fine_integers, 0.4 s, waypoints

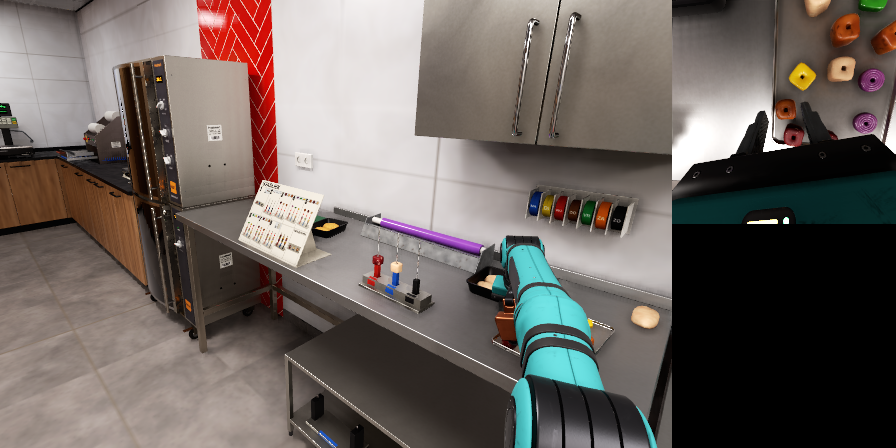R 480 285 65, 32 13 -94, 38 -93 0, 46. Base. Camera -395 -180 602, 52 80 -31, 84 -55 1
48023,28536,6463,-29739,-5819,-5251,4642,0,0,0

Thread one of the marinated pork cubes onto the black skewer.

48071,28529,2723,-30033,-4850,-5255,4643,2,-14,-1
